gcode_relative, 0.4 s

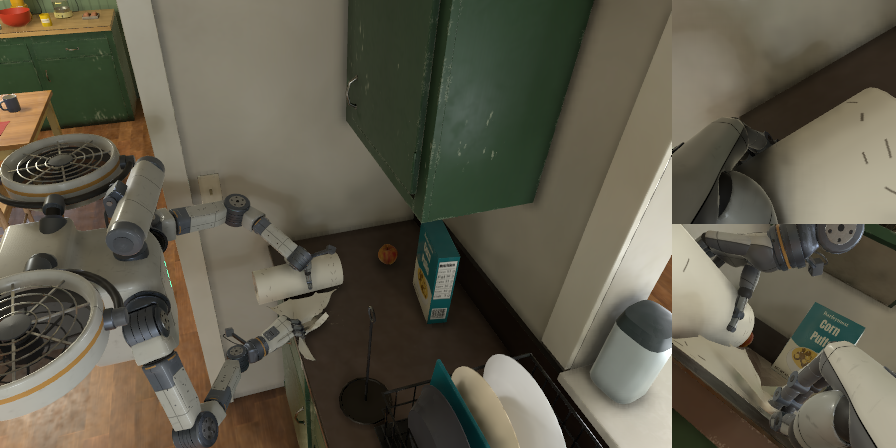R 433 -7 930, 67 32 -66, 62 24 75, 0, tips 13 41 124, 22 53 127, 6 52 128, -13 48 122, -27 49 109. L 514 190 976, 17 11 -98, 2 -99 -11, 94, tips 11 16 121, 20 -94 127, 3 -92 126, -12 -93 122, -28 -100 105. Camera 249 -1013 2107, 23 76 -60, 96 -29 1

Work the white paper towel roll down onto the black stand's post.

T1 G91 G1 X-1.2 Y1.8 Z-0.1 A0.0 B0.0 C0.0 S0.2
T2 G91 G1 X-0.6 Y2.4 Z0.2 A0.0 B0.0 C0.0 S78.5
